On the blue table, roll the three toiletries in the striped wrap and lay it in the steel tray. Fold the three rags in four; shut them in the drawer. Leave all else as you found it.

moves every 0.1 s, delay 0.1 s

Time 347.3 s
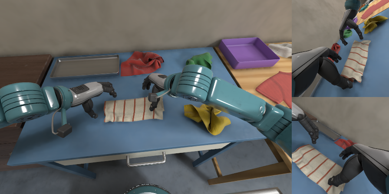C554 R503602325470595497478496598080t515499624i522594625m504594625e591583286 L464600316518597514445521419080t515501625i521406625m504406625e376560256 E494554

L508500506493485495500
R500500500499501500500 L508502506493485495500
R500500500 L508502506494485495500
R500500500500501500500 L509503506494484496500
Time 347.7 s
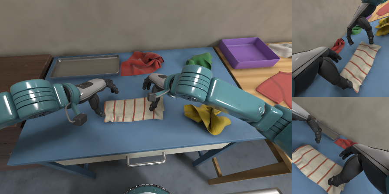C554 R503602324469595497480497598080t515499624i522594625m504594625e590583286 L467600318523597508466516407080t515501625i521406625m504406625e380564261 E494554

R500500500500501500500 L509503506493484496500
R500500500500501500500 L509503506493485495500
R499500500499501500500 L508503505493485495500
R499500500 L506502504495487497500
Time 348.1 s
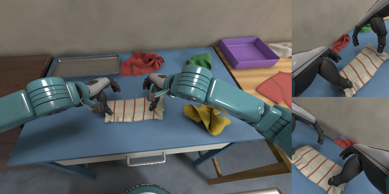C554 R503602324469595497482497598080t515499624i522594625m504594625e590583287 L471601321529596504489508401080t515501625i521406625m504406625e387569266 E494554

R500500500500501500500 L505502503496491498500
hold
R500500500
L500500500500500500500
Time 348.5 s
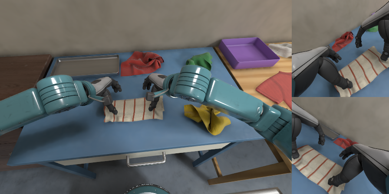C554 R503602325469595497483498598080t515499624i522594625m504594625e589584287 L473602322531595503500503400080t515501625i521406625m504406625e391572269 E494554

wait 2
R500502500 L500502500500499500500
R499505500 L501504501
R499507500 L501506501e500500501
R499506501500501500500e501500500 L501506501500499500500
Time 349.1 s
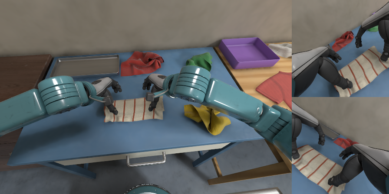C554 R503603325469595497483498598080t515499624i522594625m504594625e589584286 L474603322531595503501503400080t515501625i521406625m504406625e392573269 E494554

R499506501 L501506501
R500505501 L501506500
R500506500 L501506500500499500500
R499506501 L501505501
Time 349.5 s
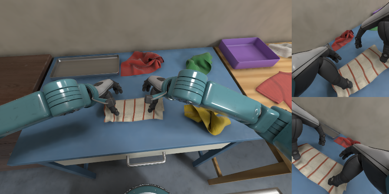C554 R502605325469595497483498599080t515499624i522594625m504594625e589584286 L474605322531595503502502400080t515501625i521406625m504406625e392573269 E494554

R499506501 L501505501499499500500
R499505501 L501506500
R499506500500501500500 L501506500
R499506500 L501506500
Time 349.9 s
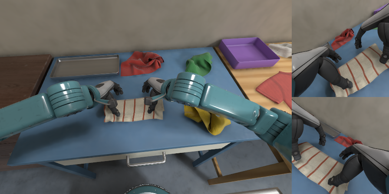C554 R502608325469595497483498599080t515499624i522594625m504594625e589585285 L474608322531595503503502400080t515501625i521406625m504406625e393575269 E494554

R499506500 L501506501500499500500
R500506500 L501506501
R500506500 L501505500
R500505500 L500505500
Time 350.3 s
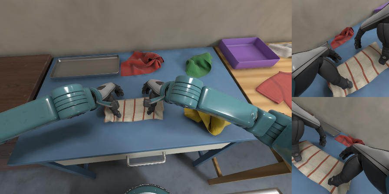C554 R502610325469595497484498599080t515499624i522594625m504594625e589586284 L475610322531595503504501400080t515501625i521406625m504406625e393576268 E494554

R499505500 L500506500
R500506500 L500506500
R500506500 L500506500
R500506500 L500506500
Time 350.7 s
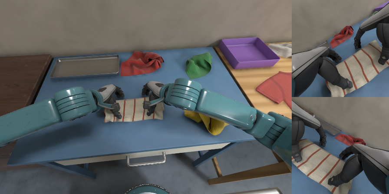C554 R502613325469595497484498599080t515499624i522594625m504594625e589587283 L475613322531595503504502400080t515501625i521406625m504406625e394577268 E494554

R499506500 L500506500
R500505501 L501505500
R500503500 L501503500
R500501500
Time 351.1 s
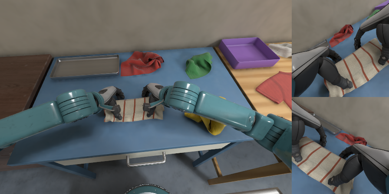C554 R501615325469595497484498599080t515499624i522594625m504594625e589588282 L475615323531595503504502400080t515501625i521406625m504406625e394578267 E494554

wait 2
Rt500502500i499498500m500499500 Li500501500m500501500
Rt500506500i499494500m500495500 Lt500496500i500505500m500505500
Rt500506500i500494500 Li500505500
Rt500506500i500494500m500495500 Li500505500m500505500
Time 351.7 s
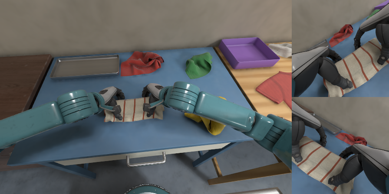C554 R501615325469595497484498599076t515501624i521592625m504592625e589588282 L475615322531595503504502400077t515500625i521408625m504407625e394578267 E494554

Rt500506500i500494500m500495500 Lt500497500i500505500m500505500
Rt500505500i500494500m500495500 Lt500497500i500505500m500505500
Rt500505500i500494500m500495500 Lt500497500i500505500m500505500
Rt500505500i500495500m500495500 Lt500497500i500505500m500505500
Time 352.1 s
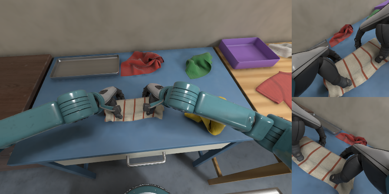C554 R501615325469595497484498599061t515508624i521584625m504586625e589588282 L475615322531595503504502400066t515496625i521414625m504414625e394578267 E494554

Rt500505500i500495500m500495500 Lt500496500i500505500m500505500
Rt500505500i500495500m500495500 Li500505500m500505500
Ri500495500m500495500 Lt500496500i500505500m500505500
Rt500505500i500495500m500495500 Lt500496500i500505500m500505500
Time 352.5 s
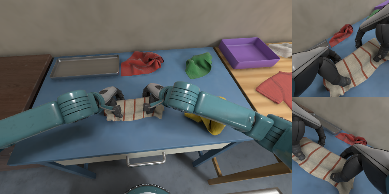C554 R501615325469595497484498599052t515512624i521579625m504580625e589588282 L475615323531595503504502400056t515492625i521420625m504420625e394578267 E494554

Rt499500500i500495500m500495500 Lt500496500i500505500m500505500
Rt500501500i500495500m500494500 Lt500496500i500505500m500505500
Rt500501500i500495500m500494500 Li500505500m500506500
Rt500502500i500495500m500494499 Lt500500499i500506500
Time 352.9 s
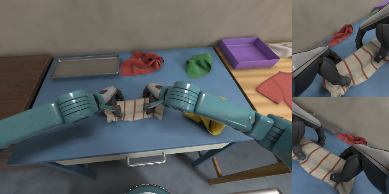C554 R501615325469595497484498599051t515509624i521575626m504576626e589588282 L475615323531595503504502400052t515491625i521424626m504424626e394578267 E494554

Rt500502500i500494500m500493499 Li500506500m500507500
Ri500494500m500493499 Lt500499500i500507500m500507499
Rt500502500i500493499 Li500507499m500507499
Ri500492499m500493499 Li500508499m500507499
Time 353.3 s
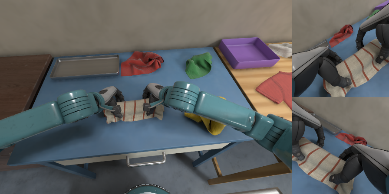C554 R501615325469595497484498599051t515506624i521572626m504572626e589588282 L475615323531595503504502400051t515495624i521428626m504428626e394578267 E494554

Rt500503500 Lt500497500i500508499m500507499
Ri500493499m500494499 Lt500497500m500507499
Rt500504500i500499499m500494499 Li499502499m500507499
Rm500493499 Lt499496500m500507499
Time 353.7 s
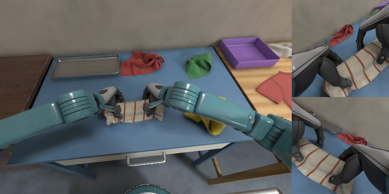C554 R501615325469595497484498599051t516502624i522568626m504568626e589588282 L475615323531595503504502400051t516498624i522432626m504432626e394578267 E494554

Rt500507501i499496500m500498499 Li500503499m500502499
Rt499511500i499494499m500497498 Lt499492500i500506499m500503498
Rt499513500i500493499m500496498 Lt500488501i500508499m501504498
Ri500493498
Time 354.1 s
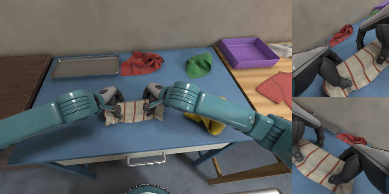C554 R501615325469595497484498599050t516503624i521568626m504567626e589588282 L475615323531595503504502400050t516498624i521433626m504433626e394578267 E494554

Rt499510500
Lt499491500i500506498
hold
R500501500500500500500
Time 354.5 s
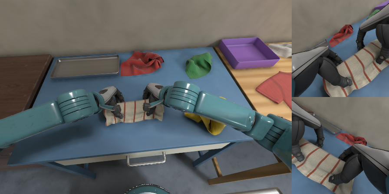C554 R501615325469595497484498599048t516504624i521567625m504567625e589588282 L475615323531595503504501400047t517496625i522434626m505434626e394578267 E494554

hold
Lt499491500i499506499
hold
hold
Lt499490500m500504499
hold
Li500507498
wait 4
Lm500504499
Lt498489500i499507498
hold
hold
hold
L499501500t499488500i500508499m500505499
R500500499 L499500500i500508498
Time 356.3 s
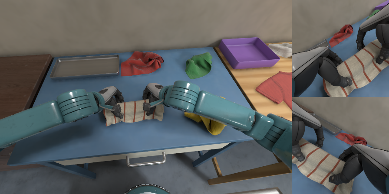C554 R501615325469595497484498599047t516504624i521567625m504567625e589588283 L475615323531595502504501400046t517496624i521435625m504435626e394578267 E494554

R500498499 L500499499t498487500
R501497499t499510500 L500498498t498487500i500509498m500506499
R501496499t499510500i500493499m500496499 L500496498m500506498
R500494499t500511500i500492499 L500494499
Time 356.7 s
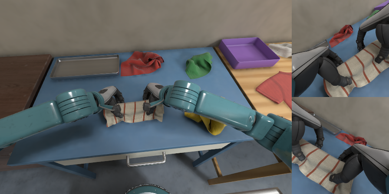C554 R501614325469595497484498599043t516507624i521565625m504566625e589588283 L475614322531595502504501400042t517494625i521436626m504436626e394578267 E494554

R500492500t500512499m500496499 L499492500i499509498
R500491500t500510500i499493499 L500491500t499490499i499507498m500505498
R500490500t500511500m500495499 L500490500t499489500i499508498
R500491499t499508500i499494499m500496500 L500491500t499491500i500506499m500504499
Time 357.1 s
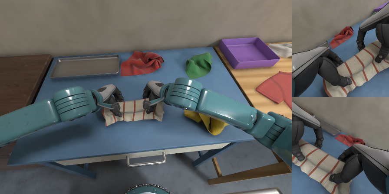C554 R502611325469595497484498599042t516507624i521565626m504565625e589587283 L475611322531595503504502400042t516494624i521437626m504437626e394577268 E494554

R500493500 L500493500t499492500
R500495500 L500495500
R500497500i500494498m500496499 L500497500t499491500
Rt500509500 Lt499490500i499507498m500505499
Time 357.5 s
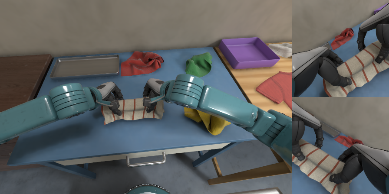C554 R502608324469595497484498599042t516507624i521564626m504564626e588586284 L475608322531595503504502400042t516494624i521437626m504437626e394576269 E494554

Lt499491500i499506498
hold
hold
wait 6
R499496502 L499496502
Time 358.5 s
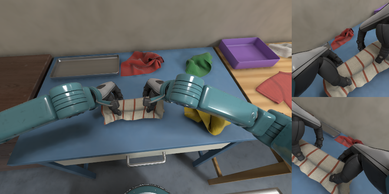C554 R501608324469595497484498599042t516507624i521564626m504564626e588586285 L475608322531595503504502400042t516495624i521437626m504437627e394576269 E494554

R498492504 L498492504e498493504
R497488507 L496489507e497490505
R496487510 L495488509
R494488512 L493488512
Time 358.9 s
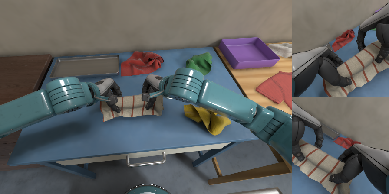C554 R500604327469595497484498599042t516507624i521564626m504564626e587585287 L474604324531595503504502400042t516495624i521437626m504437627e393574270 E494554

R492491514e491492512 L492490514
R491493515 L491493515
R491495516 L490495516
R491495516 L490495516
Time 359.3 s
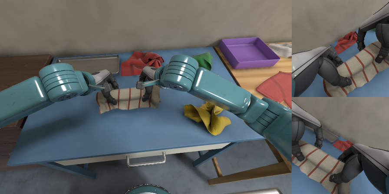C554 R497601333469595497484498599042t516507624i521564626m504564626e583582291 L471601330531595503504501400042t516495624i521437626m504437627e392570271 E494554

R491495516i500494499 L490495515
R493496513t500511500i500493499 L492496513t500489500i500506498
R495497509t500510500i500494499 L494497509t500490500
R497498505t500511500i499493498 L497498505
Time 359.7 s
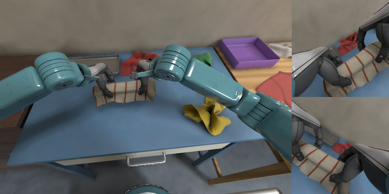C554 R494599339469595497484498599042t516507624i522564626m504564626e578580294 L467599336531595503504501400042t516495624i521437626m504437627e391568272 E494554

Rt500509500i499494498
hold
hold
hold
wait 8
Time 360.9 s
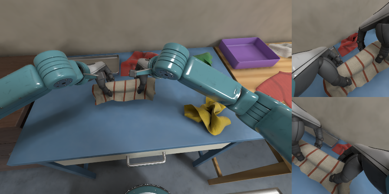C554 R493599339469595497484498599042t516506625i521564626m504563626e577580295 L467599337531595503504502400042t516495624i521438626m504437627e391568272 E494554

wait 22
B503505500
B510516500
B517530500
R498501501 B523541499
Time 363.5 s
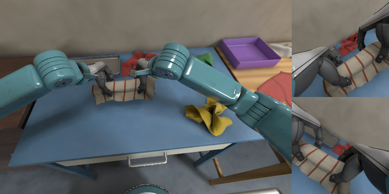C554 R493598340469595497484498599042t516506625i521564626m504563626e576580295 L466598337530595503504502400042t516495624i521438626m504437627e390568273 E494554

B527547499
B529548499
B527546499
B523540499
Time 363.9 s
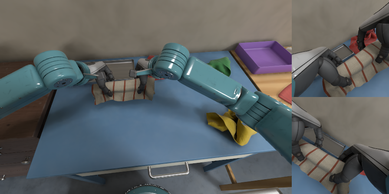C554 R493599339469595497484498599042t516506625i521564626m504563626e577580295 L467599337531595503504502400042t516495624i521438626m504437627e391568272 E494554

B517529500
B509516500
Rt500510499
Rt500512499i500493498m500496498
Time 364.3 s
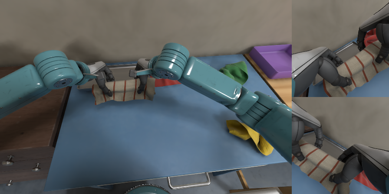C554 R493599339470595497484498599042t516506625i521564626m504563626e578580294 L467599336531595503504501400042t516495624i521438626m504437627e392568272 E494554

Rt500510499
Rt500509500i500494499m500497499
hold
hold
